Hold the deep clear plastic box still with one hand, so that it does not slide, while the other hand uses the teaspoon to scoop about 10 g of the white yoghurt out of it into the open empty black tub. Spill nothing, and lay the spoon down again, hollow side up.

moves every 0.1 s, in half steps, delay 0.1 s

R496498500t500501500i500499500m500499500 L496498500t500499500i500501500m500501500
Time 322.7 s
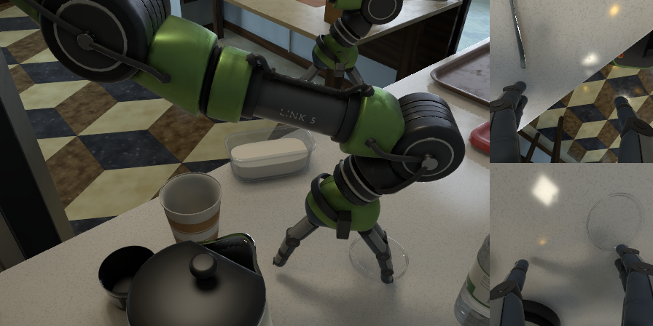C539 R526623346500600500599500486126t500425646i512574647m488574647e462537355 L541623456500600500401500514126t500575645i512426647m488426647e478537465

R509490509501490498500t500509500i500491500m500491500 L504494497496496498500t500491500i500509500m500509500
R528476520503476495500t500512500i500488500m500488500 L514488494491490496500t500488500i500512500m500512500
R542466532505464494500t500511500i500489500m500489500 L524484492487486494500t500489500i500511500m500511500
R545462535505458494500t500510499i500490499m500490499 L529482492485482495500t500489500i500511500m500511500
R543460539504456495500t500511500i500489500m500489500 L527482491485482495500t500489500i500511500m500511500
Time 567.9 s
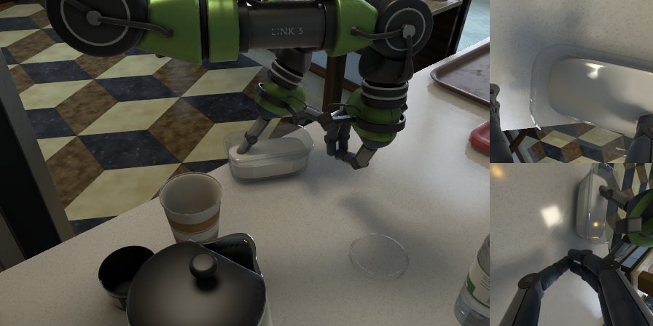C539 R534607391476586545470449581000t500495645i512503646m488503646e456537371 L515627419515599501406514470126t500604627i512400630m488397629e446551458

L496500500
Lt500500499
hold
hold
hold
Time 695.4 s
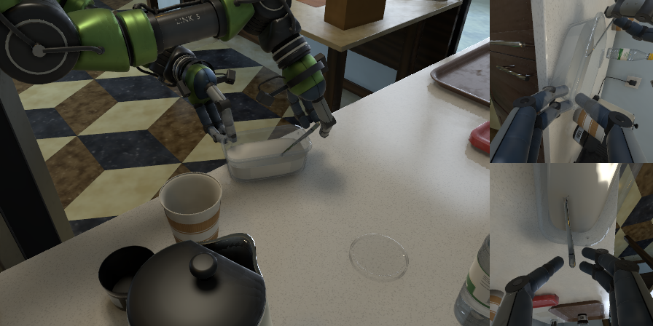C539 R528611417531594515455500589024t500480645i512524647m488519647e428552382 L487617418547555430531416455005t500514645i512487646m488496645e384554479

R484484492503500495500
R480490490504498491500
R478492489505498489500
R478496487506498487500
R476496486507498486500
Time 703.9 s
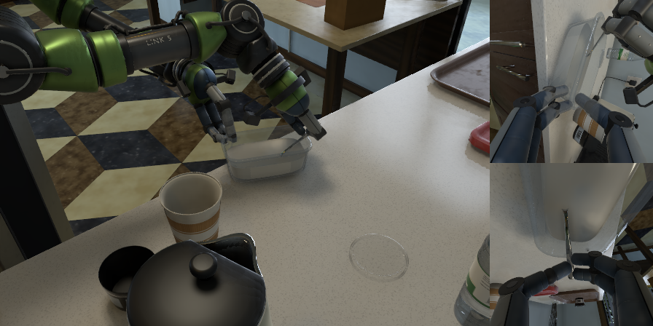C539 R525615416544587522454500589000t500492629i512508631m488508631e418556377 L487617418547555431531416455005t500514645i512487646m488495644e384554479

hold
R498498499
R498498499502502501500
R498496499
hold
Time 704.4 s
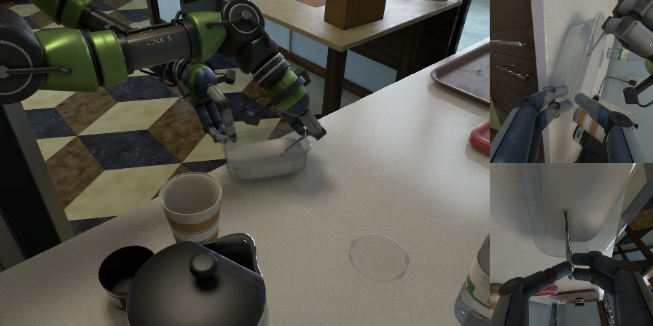C539 R525615416544587522454500589000t500492629i512508631m488508631e418556377 L487617418547555431531416455006t500514645i512487646m488495644e384554479

R498496499503502499500
R499498497503504499500
R497498496502504501500
R496498498502504501500
R498498499502504501500
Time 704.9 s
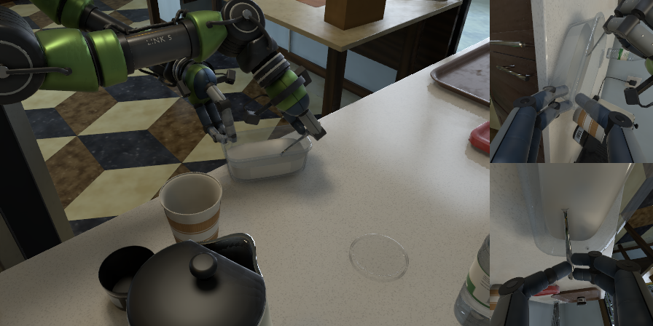C539 R525615416544587523456498590000t500492629i512508631m488508631e418556377 L487617418547555431531416455005t500514645i512487646m488495644e384554479

R498498499502504501500
R498498499502504501500
R496500498504504502500
R496500498504504502500
R499498497504504502500
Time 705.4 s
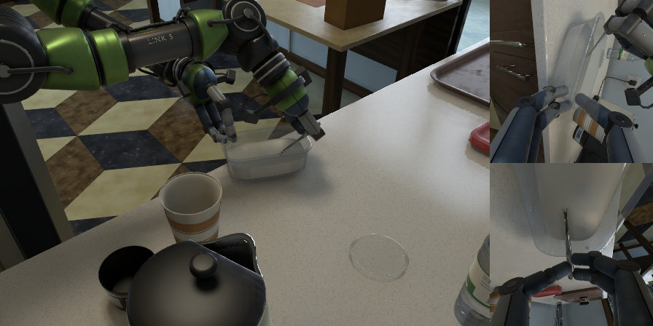C539 R525614416544587523459496591000t500492629i512508631m488508630e419555377 L487617418547555431531416455005t500514645i512487646m488495644e384554479

R499498497502504501500
R498498499503504499500
R496500498503504499500
hold
R498498499502502501500
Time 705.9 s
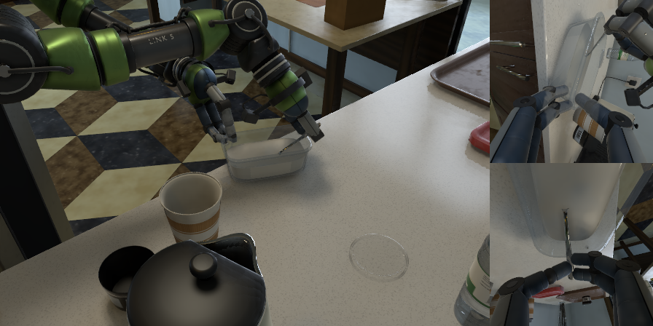C539 R525614415544587524462494592000t500492629i512508631m488508630e419555377 L487617418547555431531416455005t500514645i512487646m488495644e384554479

R498498499
hold
hold
hold
hold
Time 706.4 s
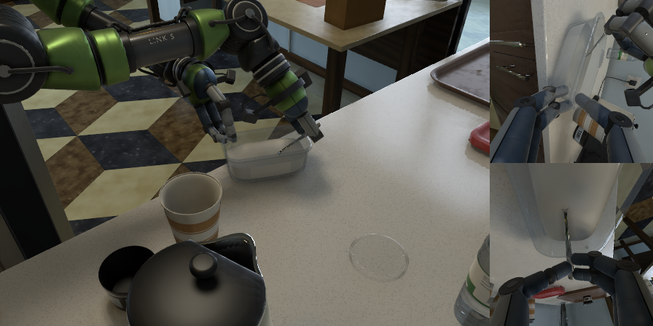C539 R525614415544587524463493593000t500492629i512508631m488508630e419555377 L487617418547555431531416455005t500514645i512487646m488495644e384554479

R496500498499500502500
R494500499500502504500
R492502498
R492502498500504504500
R490502497500504504500
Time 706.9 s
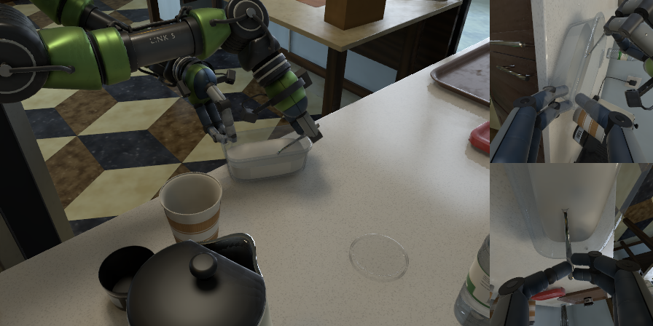C539 R525615415542588523464493593000t500492629i512508631m488508630e419555377 L487617418547555431531416455005t500514645i512487646m488495644e384554479

R491502500501502507500
R491502500501502507500
R494500499500502509500
R494500499498502508500
R496500500497502512500
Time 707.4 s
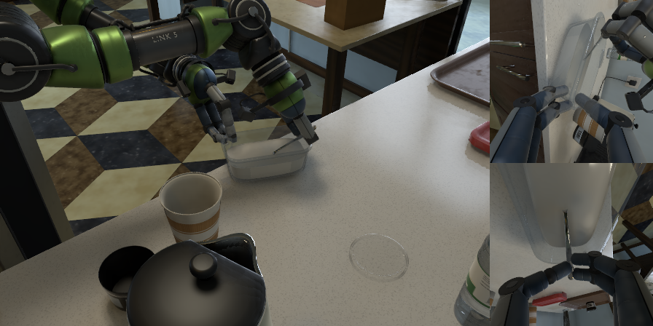C539 R523615415538590523466491594000t500492629i512508631m488508630e420555377 L487617418547555431531416455005t500514645i512487646m488495644e384554479

R496500500496500513500
R500498500496500513500
R498500499495500515500
R498500499495500515500
R497498501496500518500
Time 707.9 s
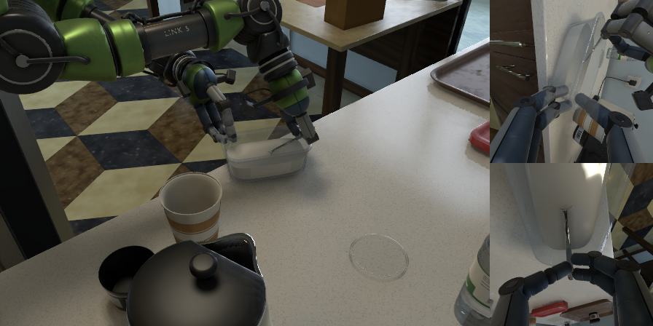C539 R522616415530593520467490594000t500492629i512508631m488508630e425553380 L487617418547555431531416455005t500514645i512487646m488495644e384554479

R497498501495500520500
R499496502493500519500
R499496502493500519500
R497494501494500522500
R497494501494500522500
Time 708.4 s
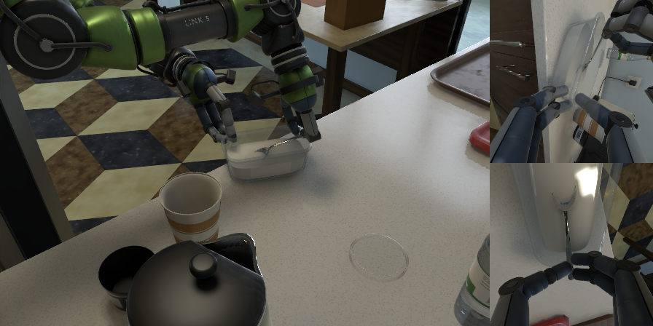C539 R522616415516598515469490595000t500492629i512508631m488508630e432550383 L487617418547555431531416455005t500514645i512487646m488495644e384554479

R497494501493500523500
R497494501491500522500
R497490501492498521500
R497490501494498517500
R496488500496498513500
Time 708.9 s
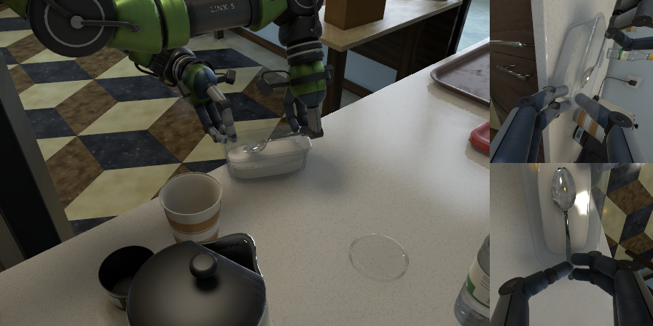C539 R522615416499599510470490595000t500492629i512508631m488508630e441545387 L487617418547555431531416455005t500514645i512487646m488495644e384554480

R496488500497498510500
R496488500498498508500
hold
R496496498
hold
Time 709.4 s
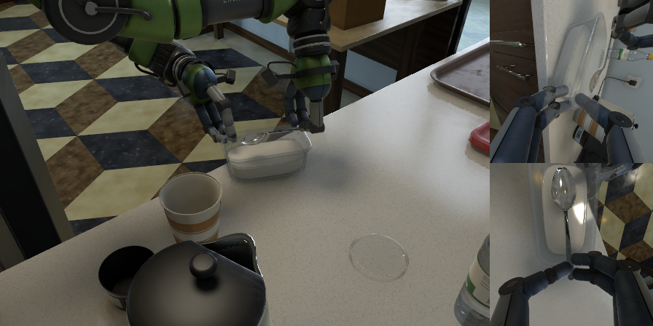C539 R521613416491599508470490595000t500492629i512508631m488508630e445542389 L487617418547555431531416455005t500514645i512487646m488495644e384554480

hold
hold
hold
R508494502504500487500
R517488502507500472500
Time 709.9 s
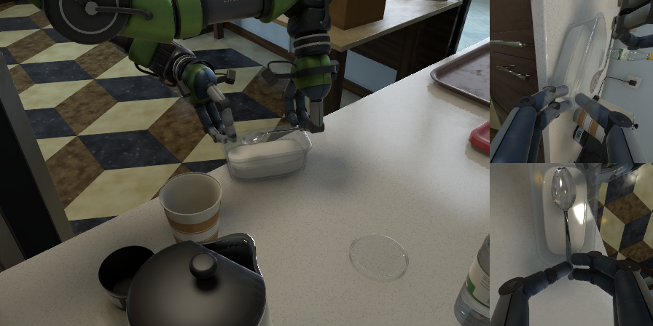C539 R521613416491599508470490595000t500492629i512508631m488508630e445542389 L487617418547555431531416455005t500514645i512487646m488495644e384554480

R521486502511502463500
R519484503512502461500
R517486502512502461500
R515490501510500462500
R509496500509500469500
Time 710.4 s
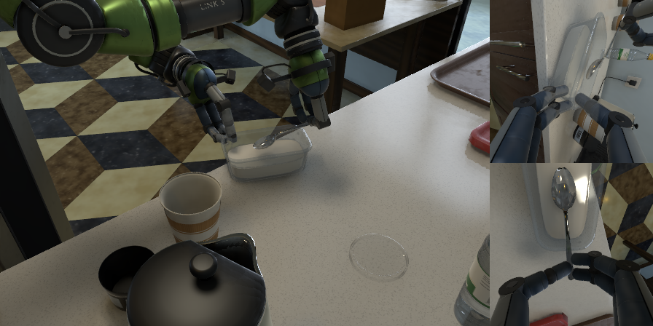C539 R526610417515598515468491594000t500492629i512508631m488508630e435548385 L487617418547555431531416455006t500514645i512487646m488495644e384554479

R504500500508500475500
R498506499506500483500
R495512497504500487500
R493516496503500490500
R488518497502500492500
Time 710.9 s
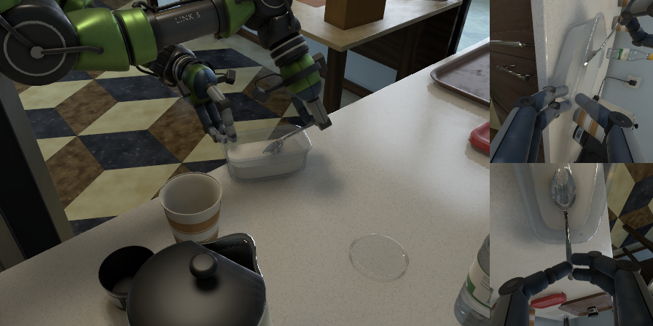C539 R528610417533592520467492594000t500492629i512508631m488508630e428552381 L487617418547555431531416455006t500514645i512487646m488495644e384554479

R488516497
R487514496
R485512495499500502500
R480508495499500506500
R480506495498500508500
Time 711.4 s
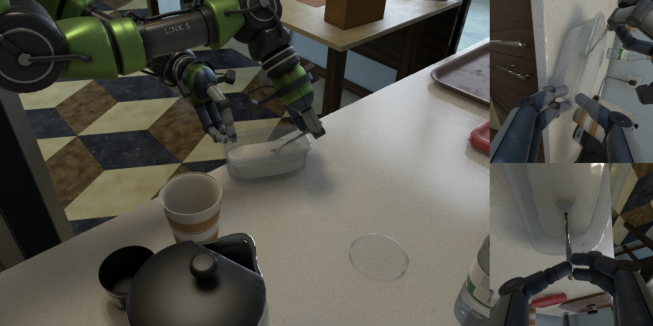C539 R525614416536591520466492594000t500492629i512508631m488508630e424553380 L487617418547555431531416455006t500514645i512487646m488495644e384554479

R480506495497500510500
R482506496497500512500
R486504497495500515500
R492502498495500520500
R498500499493500523500
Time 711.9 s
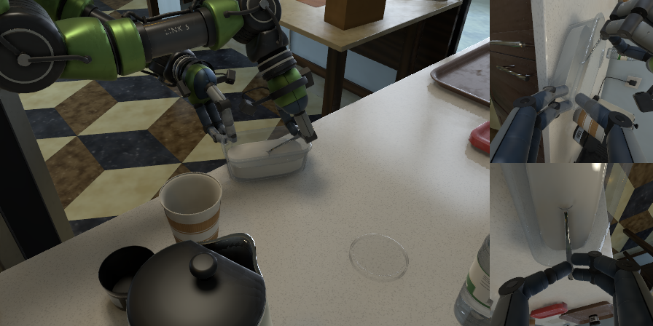C539 R521616416528594518467492594000t500492629i512508631m488508630e425553380 L487617418547555431531416455006t500514645i512487646m488495644e384554479

R500498500492500525500
R502496501491500527500
R502494501490498529500
R504494502492498530500
R502492501491498527500
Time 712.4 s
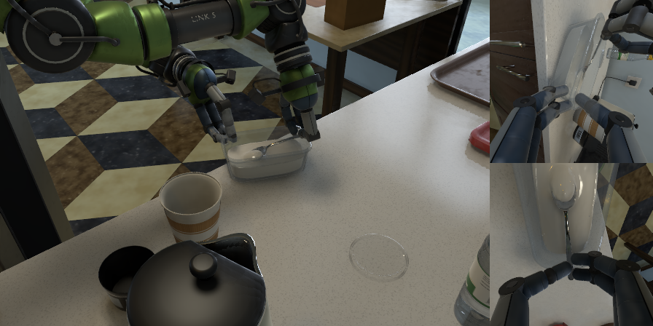C539 R521616416510599513468491594000t500492629i512508631m488508630e435548385 L487617418547555431531416455006t500514645i512487646m488495644e384554480

R499490502492498525500
R497488501492498525500
R497486501493498523500
R498484499493498519500
R498486499495498515500
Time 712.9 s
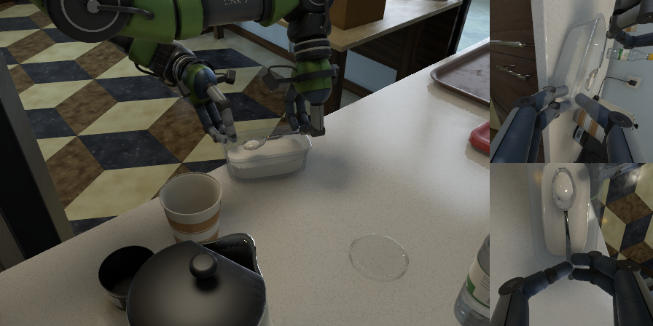C539 R521614416489599507469490595000t500492629i512508631m488508630e446541390 L487617418547555431531416455006t500514645i512487646m488495644e384554480

R498490499497498510500
R496494498499498506500 Lt500496499i500504499m500500501
hold
R496498498499500502500
hold
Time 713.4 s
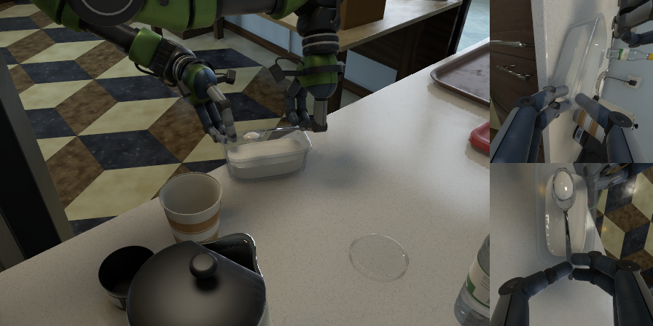C539 R521613416482598504468490594000t500492629i512508631m488508630e450537392 L487617418547555431531416455006t500515646i512488646m488495645e384554480

R498498499
hold
hold
R474480476
R450460451500498500500
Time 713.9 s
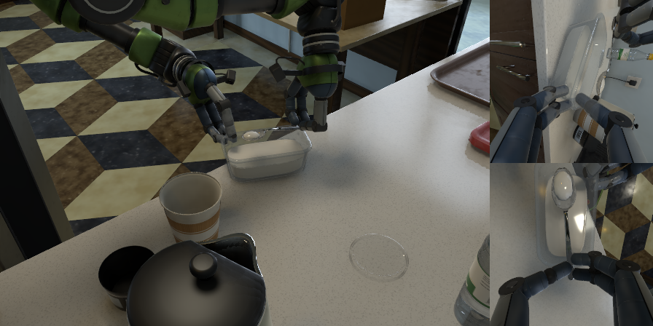C539 R521612416481598504468490594000t500492629i512508631m488508630e451537392 L487617418547555431531416455006t500515646i512488646m488495645e384554480

R432448433500496500500
R428446429
R426452428
R428458425500498500500
R430464421
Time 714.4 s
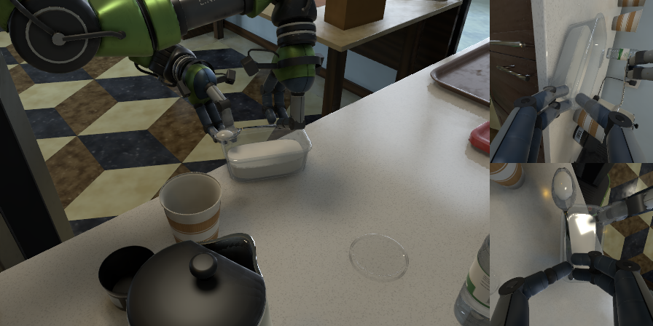C539 R508603404482598504467490594000t500492629i512508631m488508630e434549382 L487617418547555431531416455006t500515646i512488646m488495645e384554479

R429472418
R430480417
R431486413499502502500
R437490411
R444494410
